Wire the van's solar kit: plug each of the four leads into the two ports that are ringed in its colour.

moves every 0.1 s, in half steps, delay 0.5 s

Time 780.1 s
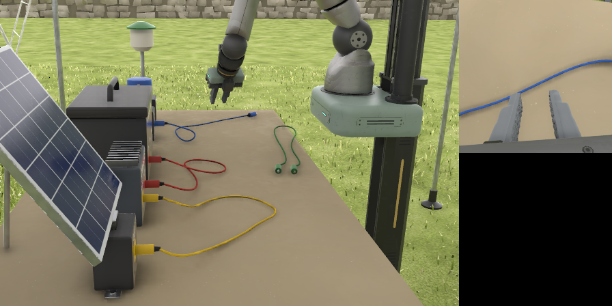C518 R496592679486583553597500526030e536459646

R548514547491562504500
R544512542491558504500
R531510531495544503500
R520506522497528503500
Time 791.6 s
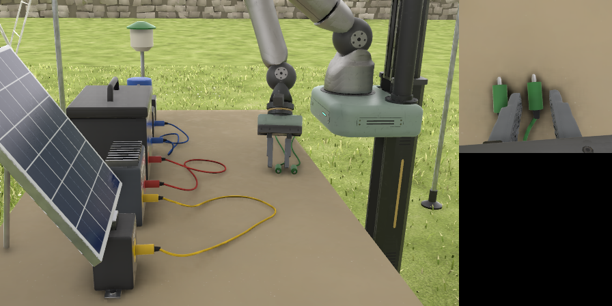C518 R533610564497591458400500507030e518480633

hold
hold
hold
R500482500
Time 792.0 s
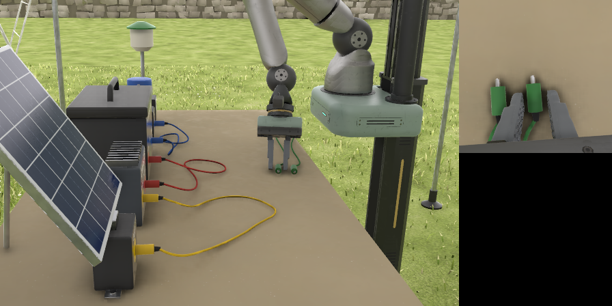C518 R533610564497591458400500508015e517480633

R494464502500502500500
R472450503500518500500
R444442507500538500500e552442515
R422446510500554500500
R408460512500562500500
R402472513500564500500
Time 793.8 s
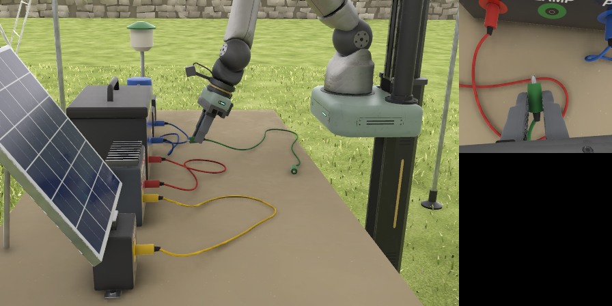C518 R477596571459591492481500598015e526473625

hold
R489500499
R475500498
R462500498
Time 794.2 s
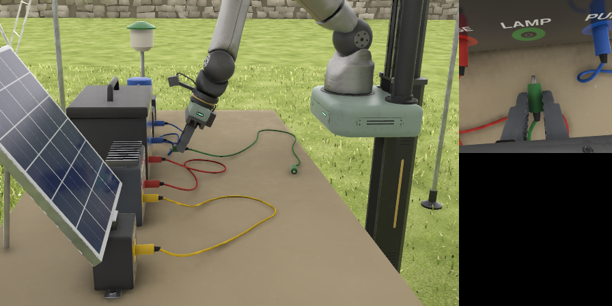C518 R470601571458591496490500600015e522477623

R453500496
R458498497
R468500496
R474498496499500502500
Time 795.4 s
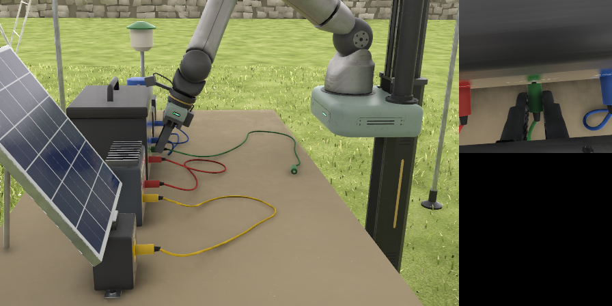C518 R457601570459591496490500600015e516484626

R498498501
R501500502
hold
hold
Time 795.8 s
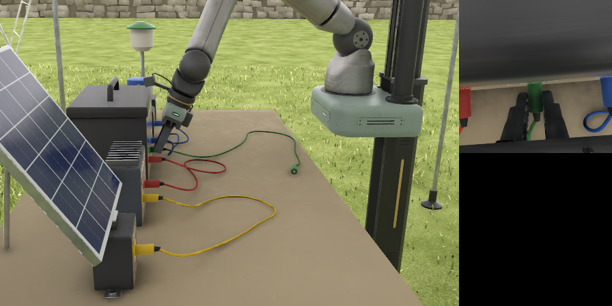C518 R457601570459591496490500600015e516484626

R501498502502500499515
hold
R500500500
hold
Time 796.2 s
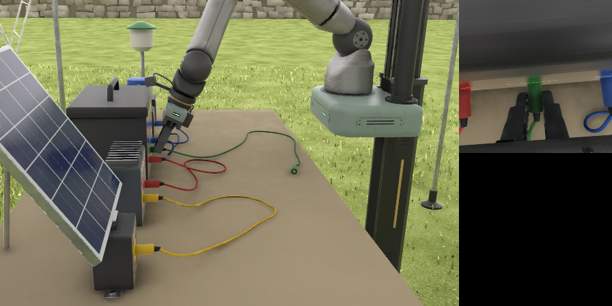C518 R457601570458591496490500600015e517484626

R500498500
R506486500
R516474500498498501500
R532460496499486502500
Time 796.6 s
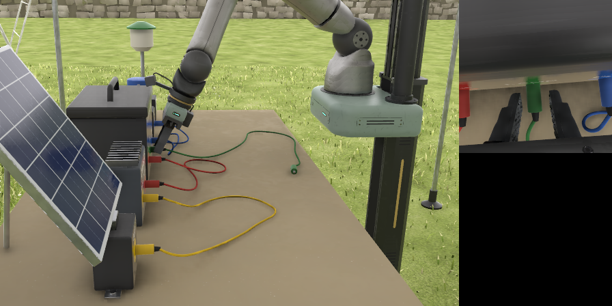C518 R457601570458591496490500600030e517484626

R547452492500470506500
R563464488500454506500
R576482488498446507500
R589498491499446502500
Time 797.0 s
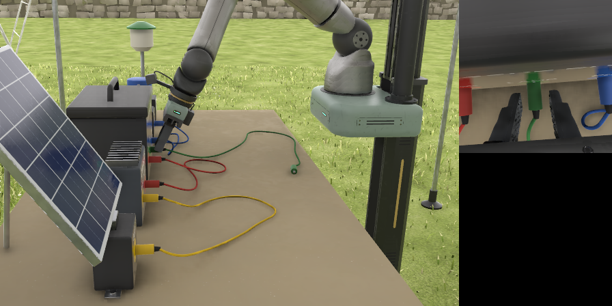C518 R458598570458591496490500599030e518481627

R600506494500448500500
R603510498499452498500
R603512500501454498500
R601512500502456499500e496498532
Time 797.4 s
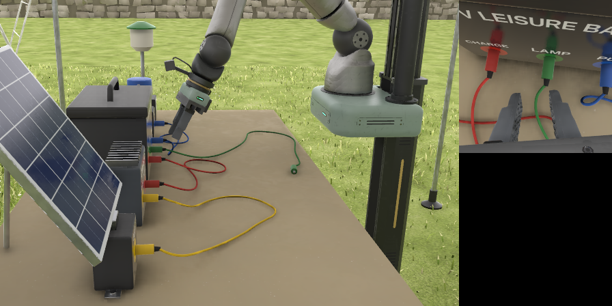C518 R472590568457588481459500591030e527470630

R603514500501456498500e490504532
R602514502501458498500e492504523
R603514500503458497500e493504512
R604514502503458497500e491506504
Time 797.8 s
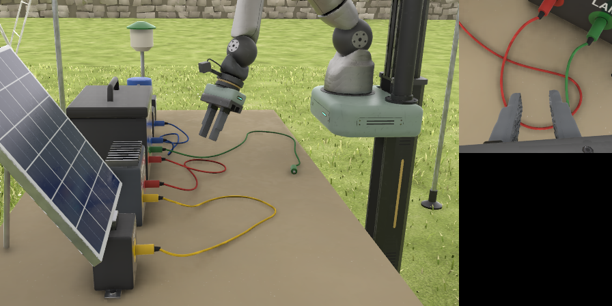C518 R494592567467588467428500570030e531465634

R602514502502460499500
R596514502502462499500
R585514502504466499500
R565510502504474499500
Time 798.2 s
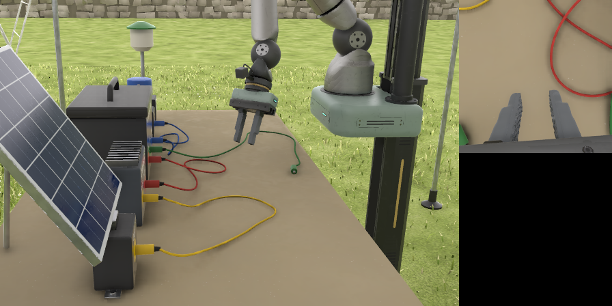C518 R517595567481589460410500543030e529466640

R539506500501484498500
R516502500
hold
R500500500500500500500
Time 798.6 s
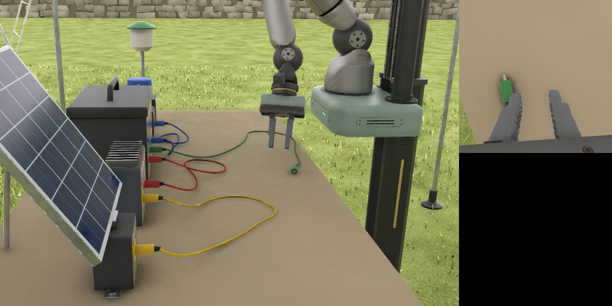C518 R538598568493590458401499515030e527467637

hold
hold
R499506496
R500516492
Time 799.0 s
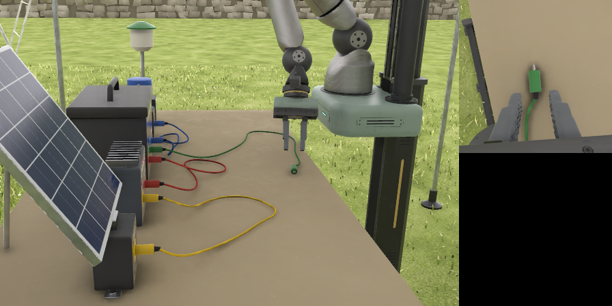C518 R544599568497591458400500508030e527468636

R498528486e470536487
R497536482e463546485
R498534484e467546484
R499528488e475536484
R499524490
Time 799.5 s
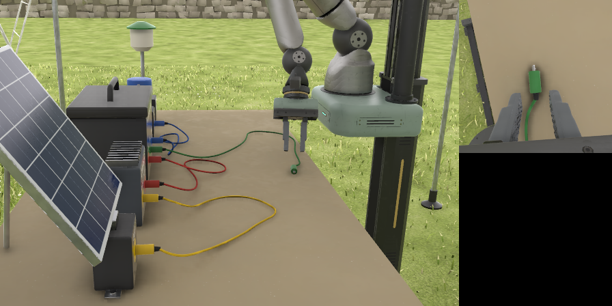C518 R544600567497591458400500508030e526470635

R500518494
R499508498
R499502498
hold
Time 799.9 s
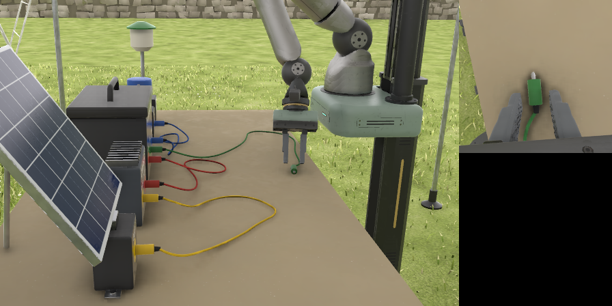C518 R543608564497591458400500508030e519479631

R500500500500498500470
hold
hold
hold
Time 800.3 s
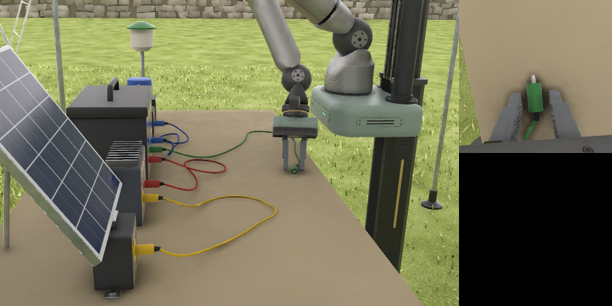C518 R543610563497591458400500508030e517482630

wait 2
R500484500
R497468503500502500500
R476456519500508500500
R452454538500514500500
R436464554500518500500
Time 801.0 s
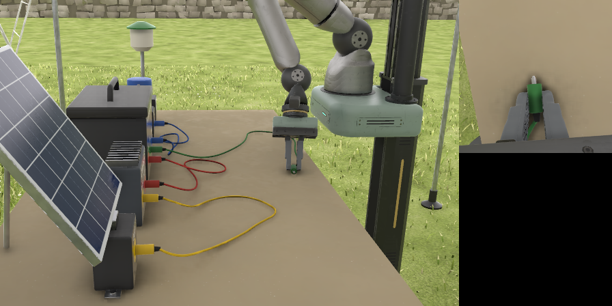C518 R543610563497591458400500507014e517481630

R425480561500522500500
R417486563500524500500e511484565
R416488566500524500500
R416486566500524500500
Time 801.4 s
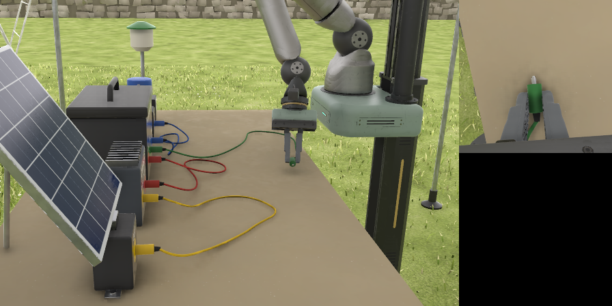C518 R539603566495591458401500511014e525471636

R418486565500524500500
R418488565501524502500
R420488567501524502500
R421488570500526500500
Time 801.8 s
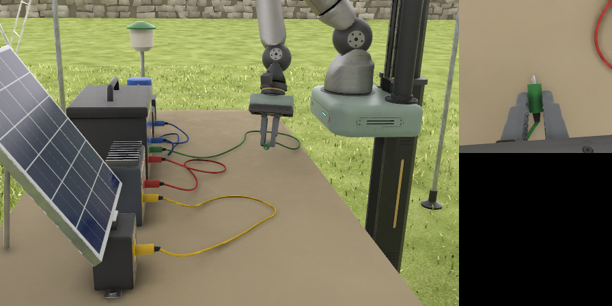C518 R522598579489591459404500528014e528466650

R424490572500526500500
R427490575502528499500
R430492579502528499500
R435494581500528500500
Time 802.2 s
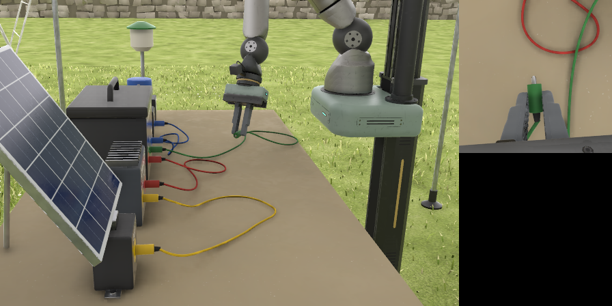C518 R504595594481591462410500545014e532462658

R440496586500530500500
R447496590501532502500
R450498594501532502500
R460502599500534500500
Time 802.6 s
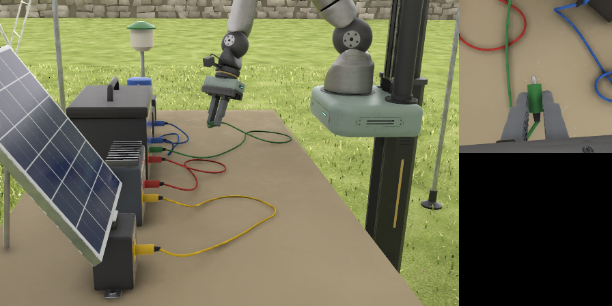C518 R487592610474591467422500562014e535460661

R467506602500534500500
R475508602500534500500
R480508605500536500500
R482508604502536499500
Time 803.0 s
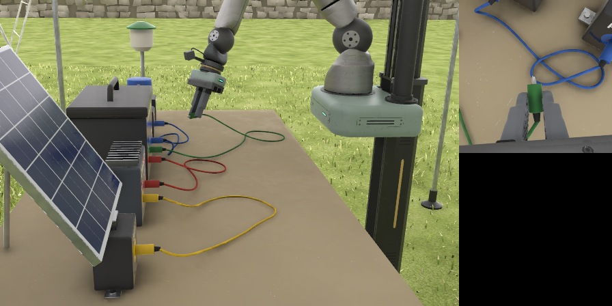C518 R474592629467591474438500579014e536461666

R482510604502534499500
R479518594500532500500
R478524582501528502500
R480528551502516501500
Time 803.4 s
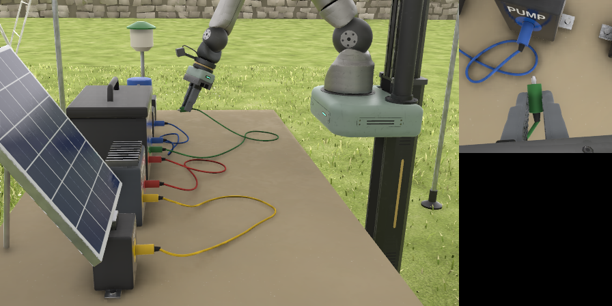C518 R467593652461591483461501592014e536462673

R484526519500506500500
R490516503
R496506499
hold
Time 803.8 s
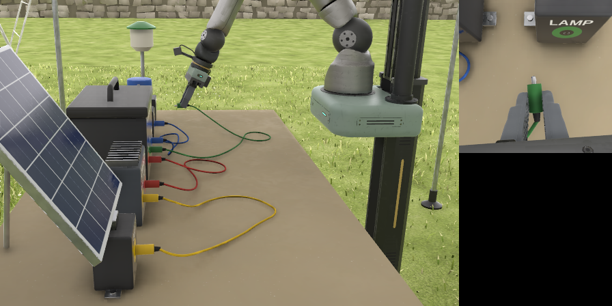C518 R463596674458591493485501599014e534466679

hold
hold
hold
R489500499
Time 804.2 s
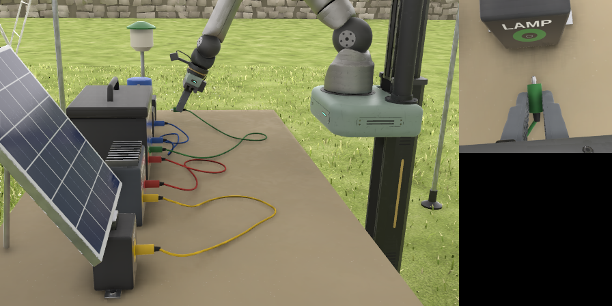C518 R460601678458591496490500600014e531470681

R477500498501500498500
R464500495
R455500493501500498500
R460500496
R468498496
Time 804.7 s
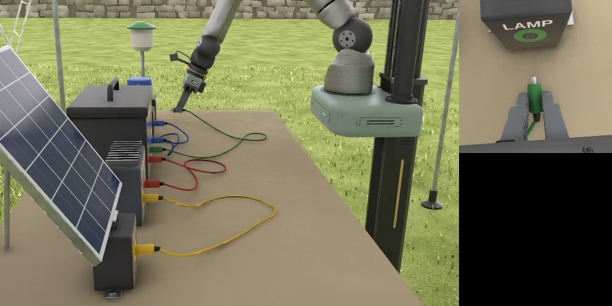C518 R460601678458591496490500600014e530470680

R475496498
R477496498
R475496498501500504500
R472494497
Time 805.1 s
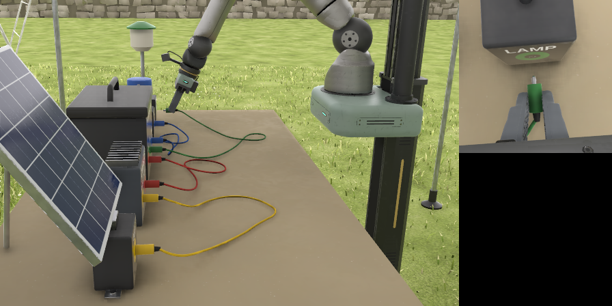C518 R451601677460591496490500599014e524472670

R472494497500500506500
hold
R485496498
R491498498499500504500
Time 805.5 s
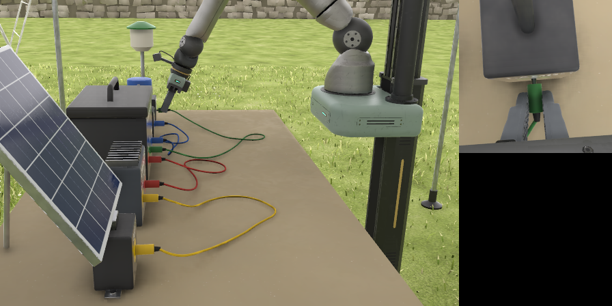C518 R447601677461592496490500600014e522474666

R496498499
R502500499
R502500499501500502500
hold
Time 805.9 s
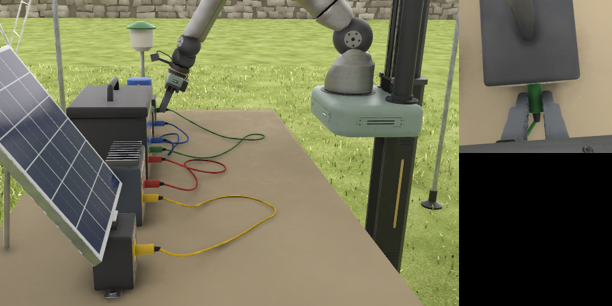C518 R446601677461592496490500600014e521474665

hold
R502500499500500500516
hold
hold
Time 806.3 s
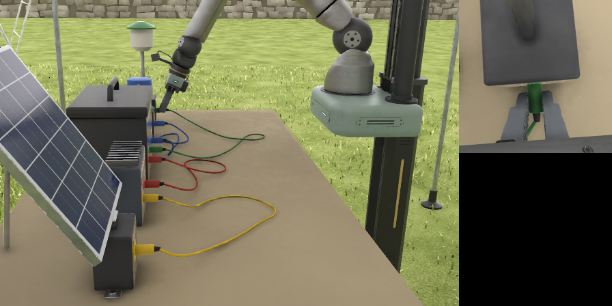C518 R446601677459591496490500600014e522474667

hold
R502498501500500500520
R506488500
R513476501
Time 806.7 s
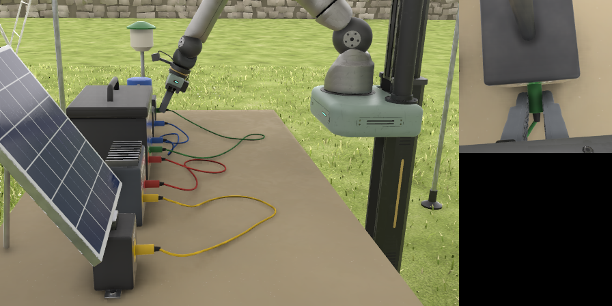C518 R446601677459591496490500600030e522474667

R527454501
R540438504
R553430507
R562432506
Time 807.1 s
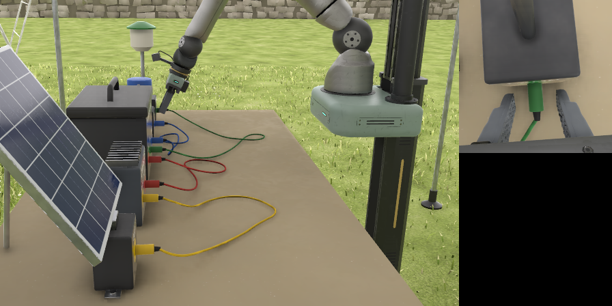C518 R447600677459591496490500600050e523473667

R561436505
R555442504
R540458504
R526474504
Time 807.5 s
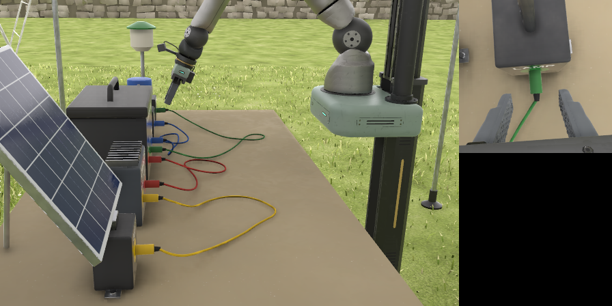C518 R454589677459591497490499600050e534462665

R513490501499500498500
hold
R500500500
hold
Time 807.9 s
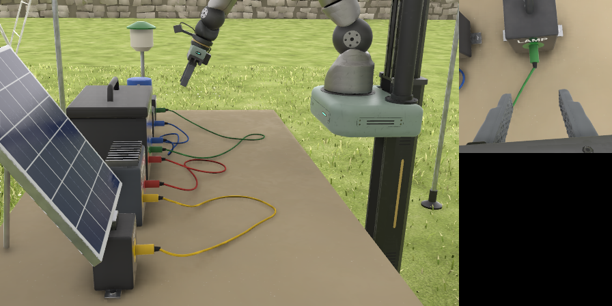C518 R467575679459591497490499600050e547452662

hold
hold
hold
hold
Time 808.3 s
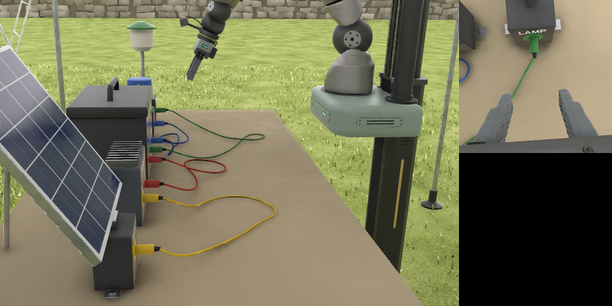C518 R469573679460591496490500600050e549451661

hold
hold
hold
hold
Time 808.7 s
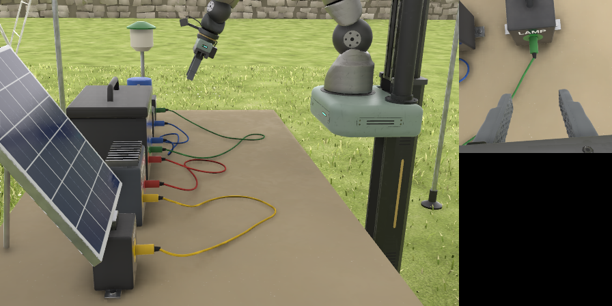C518 R469573679460591496490500600050e549451661

hold
hold
hold
hold
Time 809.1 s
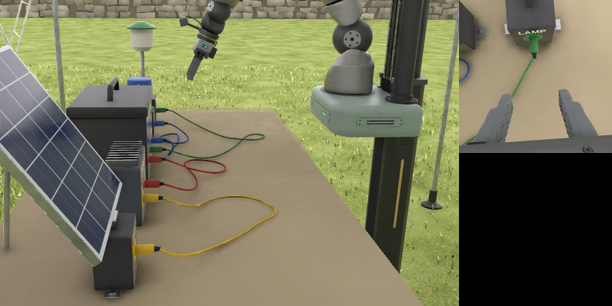C518 R469573679460591496490500600050e549451661

done
